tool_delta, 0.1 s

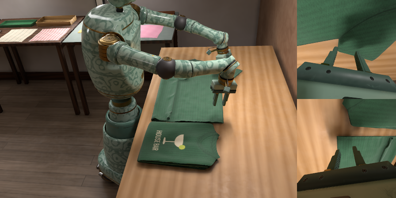R 260 881 1224, -17 98 3, -98 -17 -10, 36. L 380 940 1628, 17 98 -12, 57 0 82, 51. Base. Camera 993, -5 56 83, 100 10 0

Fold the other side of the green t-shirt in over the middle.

R500500500 L500500500 B506500500
